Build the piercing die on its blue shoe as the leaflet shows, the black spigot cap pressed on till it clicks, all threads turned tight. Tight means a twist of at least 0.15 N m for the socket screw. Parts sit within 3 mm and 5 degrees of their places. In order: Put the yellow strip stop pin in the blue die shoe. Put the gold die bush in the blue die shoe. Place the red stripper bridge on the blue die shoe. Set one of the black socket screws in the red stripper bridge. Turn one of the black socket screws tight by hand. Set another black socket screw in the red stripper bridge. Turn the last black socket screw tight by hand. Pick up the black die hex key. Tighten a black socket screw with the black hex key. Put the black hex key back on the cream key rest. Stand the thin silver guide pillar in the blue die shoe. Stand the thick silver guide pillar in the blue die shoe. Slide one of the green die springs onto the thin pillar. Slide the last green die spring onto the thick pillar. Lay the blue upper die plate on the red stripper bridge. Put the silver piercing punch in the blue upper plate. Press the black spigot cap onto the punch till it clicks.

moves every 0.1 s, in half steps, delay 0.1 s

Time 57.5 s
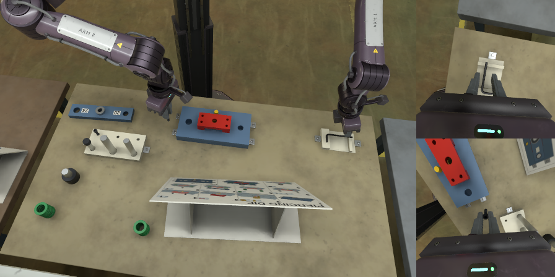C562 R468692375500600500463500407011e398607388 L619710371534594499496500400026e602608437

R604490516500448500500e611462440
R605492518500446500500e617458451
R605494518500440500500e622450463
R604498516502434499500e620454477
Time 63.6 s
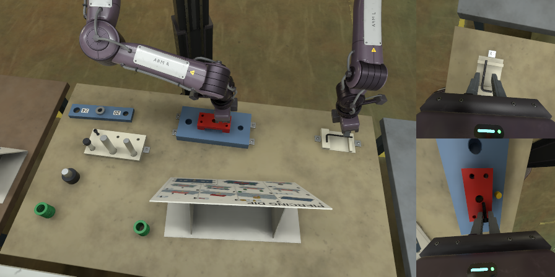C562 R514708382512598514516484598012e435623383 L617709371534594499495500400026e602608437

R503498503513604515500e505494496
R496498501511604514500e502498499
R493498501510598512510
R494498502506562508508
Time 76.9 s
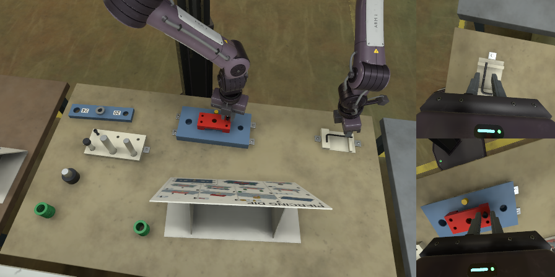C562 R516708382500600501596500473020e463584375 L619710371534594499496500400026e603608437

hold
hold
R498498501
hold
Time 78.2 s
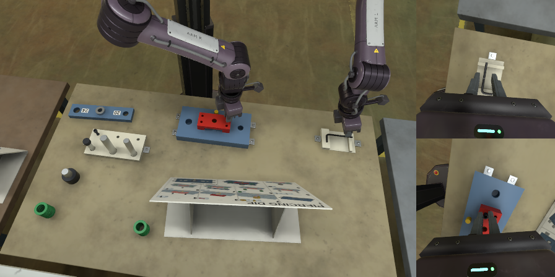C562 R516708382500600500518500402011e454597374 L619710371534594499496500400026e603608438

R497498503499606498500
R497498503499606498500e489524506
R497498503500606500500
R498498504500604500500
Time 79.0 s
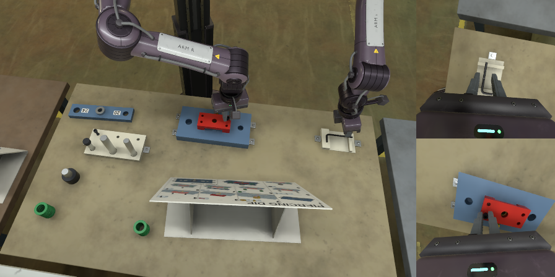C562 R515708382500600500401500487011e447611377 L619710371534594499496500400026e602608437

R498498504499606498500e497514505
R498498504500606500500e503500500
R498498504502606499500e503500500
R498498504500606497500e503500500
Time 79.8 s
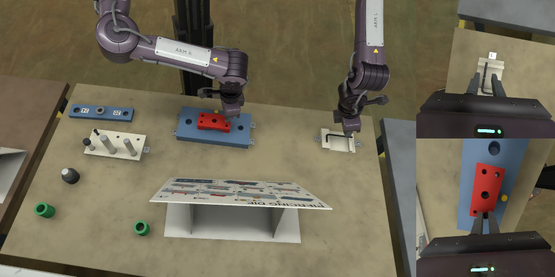C562 R515708382499600500493500600011e446614379 L619710371534594499496500400026e602608437

R500498503499606498500e503498500
R500498503500598500510e504496499
R500498503500562500509
hold
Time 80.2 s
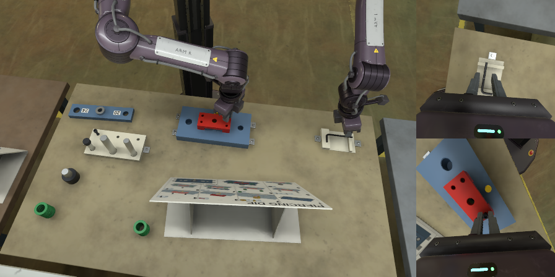C562 R515708382499600500566500575011e446614379 L619710371534594499496500400026e602608437

hold
hold
hold
hold
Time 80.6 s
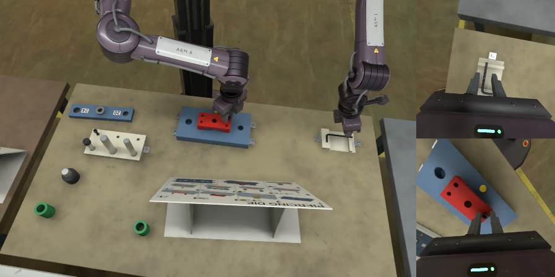C562 R516708382499600500572500569020e446615379 L619710371534594499496500400026e602608437

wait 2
R497500500500456500500
R497500500500410500500e510472490
R498498501502394499500
R497498503502394499500
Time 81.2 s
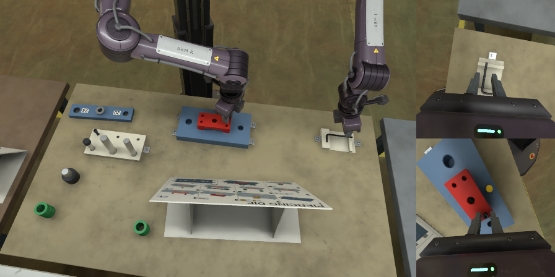C562 R515708382499600500545500589020e447612378 L619710371534594499496500400026e602608437

R497498503500394500500
R497498503499394498500e518464490
R498498501499394498500
R498498501500394500500
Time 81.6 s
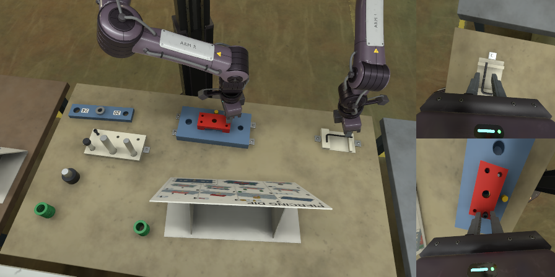C562 R515708382500600500466500594020e450605376 L619710371534594499496500400026e602608437

R497498503500394500500
R498498501500396500500
R498498501500394500500e527464498
R496498501500394500500
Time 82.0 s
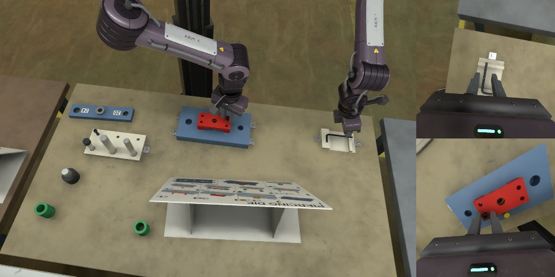C562 R516708382500600500409500541020e453598374 L619710371534594499496500400026e602608437

R497496503500394500500
R497498503500394500500e514482501
R498498501500394500500e503496500
R497498500500394500500e500500500
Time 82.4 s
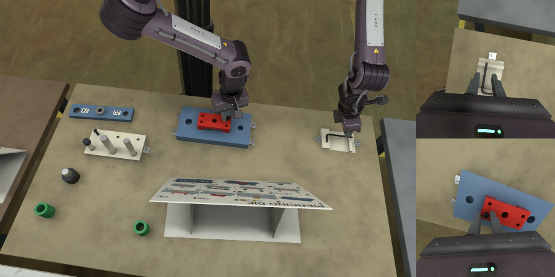C562 R516708382500600500408500461020e458592374 L619710371534594499496500400026e602608437

R497498500500396500500e504502502
R498500501500396500500e501504502
R497500503502394499500e503496500
R497498503502392499500e506496501
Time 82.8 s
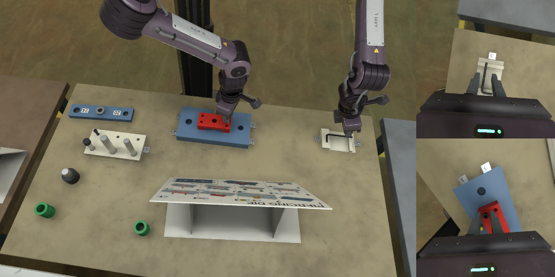C562 R516708382500600500464500407020e458592374 L619710371534594499496500400026e602608437

R498496501500394500500e501504502
R497500503500394500500e498510501
R496500501500394500500e500502500
R497498500500394500500e506498501
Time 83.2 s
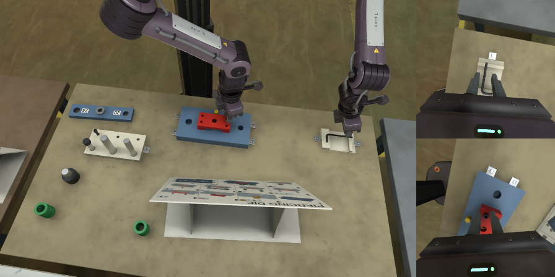C562 R515708382500600500544500410020e458591374 L619710371534594499496500400026e602608437

R498498501500394500500
R498498504500402500500
R498498501500440500500
R497498500500480500500
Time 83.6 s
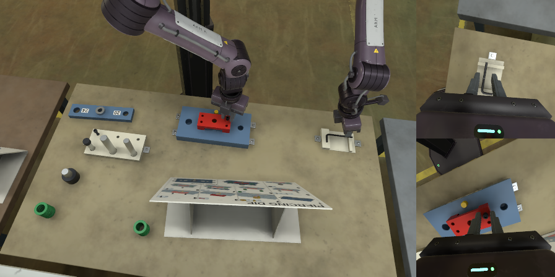C562 R516708382500600500595500468020e461588375 L619710371534594499496500400026e603608437

hold
R497498503500500500480
hold
hold
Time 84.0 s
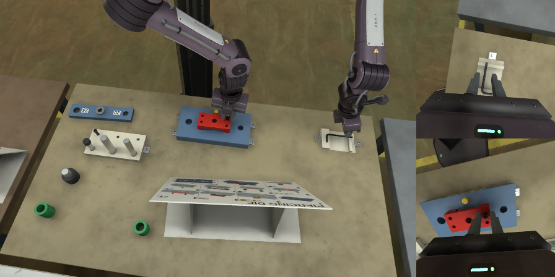C562 R515708382499600500597501477020e461587375 L619710371534594499496500400026e602608437

hold
hold
R498500501
hold
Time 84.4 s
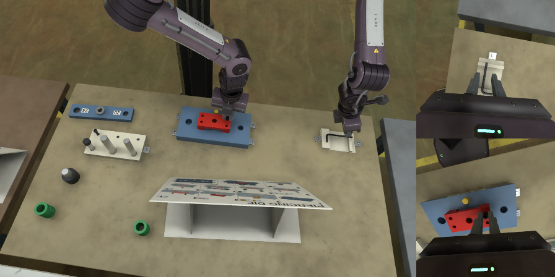C562 R515708382499600500597501477012e462587375 L619710371534594499496500400026e603608437

hold
R498500501499544498500
R498500501499590498500
R498500501500606497500
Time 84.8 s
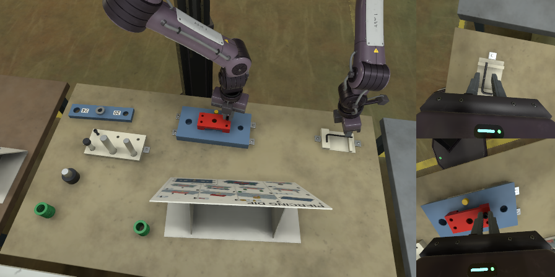C562 R515708382499600500593500464011e460588375 L619710371534594499496500400026e602608437

R498500501500608497500
R497500503500606500500
R497500503500606500500
R497500503500606500500
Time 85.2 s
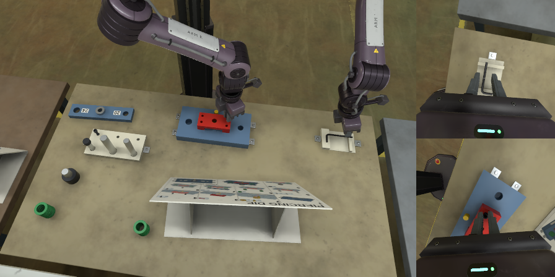C562 R516708382500600500538500407010e455596374 L619710371534594499496500400026e603608437

R497502503500606500500
R497502503499606498500
R497502503499606498500
R497502503500606500500
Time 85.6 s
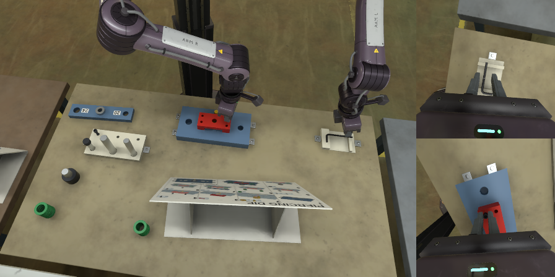C562 R516708382500600500458500409010e450604375 L619710371534594499496500400026e603608437

R497502505500606500500
R497502505500606500500
R497502505502606499500
R498502504502604499500
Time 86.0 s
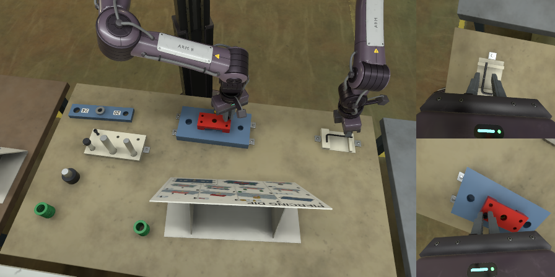C562 R515708381500600500405500468010e447611377 L619710371534594499496500400026e603608437

R498502504500606500500e501514507
R498502504500606500500e504502502
R498502504500606500500e503500500
R498502504500606500500e501504502
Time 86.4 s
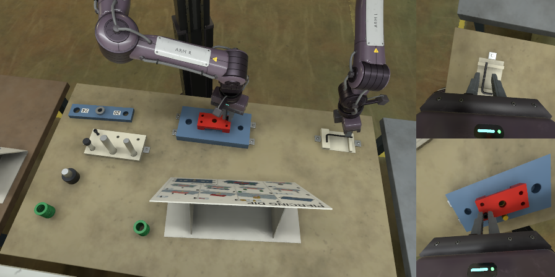C562 R515708382500600500411500546010e446614379 L619710371534594499496500400026e602608437

R498502504500606500500e504496499
R498502504500606500500
R500502503500606500500e504502502
R500502503499606498500e504498499
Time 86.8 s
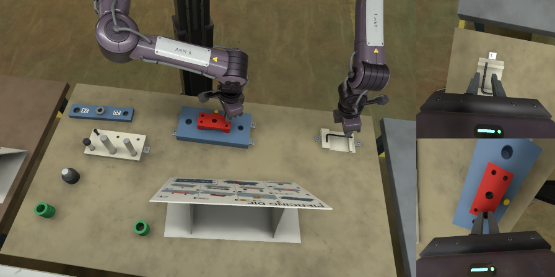C562 R515708382499600500473500596010e446615379 L619710371534594499496500400026e602608437

R500502503499604498500e504498499
R500502503500606500500e501504502
R500502503500598500510e503500500
R500502503499560498500
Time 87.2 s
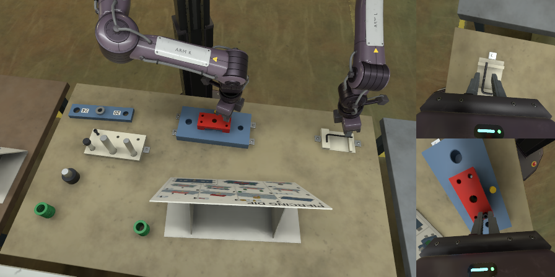C562 R515708382499600500551500586010e446615379 L619710371534594499496500400026e602608437

R498502501499520498500
hold
R498502501500500500500
hold
